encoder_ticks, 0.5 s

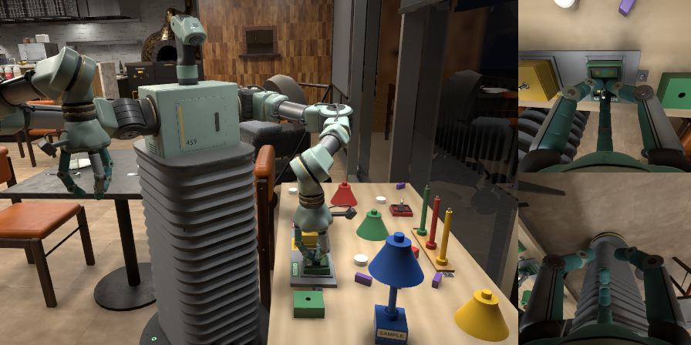R joints 126 73 -102 120 -118 131 -7, 354 -380 289, 0 0 -100, -99 -13 0, 33, tips 0 -25 147, 21 13 147, -21 12 147. L joints 87 14 -100 78 -125 104 21, 545 72 60, -3 13 -99, 98 -19 -5, 6, tips 0 11 146, 10 -5 148, -10 -5 148. Torso joints 331. Base. Camera 1144 -496 559, -79 53 -32, 57 82 -3
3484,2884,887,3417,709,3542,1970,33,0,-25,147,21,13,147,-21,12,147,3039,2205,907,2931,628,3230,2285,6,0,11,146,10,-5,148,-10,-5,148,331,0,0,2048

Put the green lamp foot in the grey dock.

3483,2885,887,3417,709,3542,1969,33,0,-25,147,21,13,147,-21,12,147,3009,2256,951,2969,635,3176,2296,0,0,8,145,1,-1,144,-1,-2,144,331,0,0,2048
